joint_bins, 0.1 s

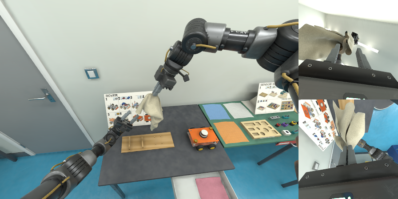R joints 110 25 -100 94 -61 24 69, 565 -75 1289, 3 43 -90, -99 -12 -10, 2. L joints 35 6 -49 37 8 89 152, 585 50 1117, 13 -67 73, 1 74 67, 48. Torso joints 937. Base. Head -5 42. Camera 134 -8 1639, 74 -6 -67, -9 -100 0

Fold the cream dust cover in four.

128 128 128 128 128 128 128 0 129 127 128 126 128 129 128 111 128 128 128 128 128 128
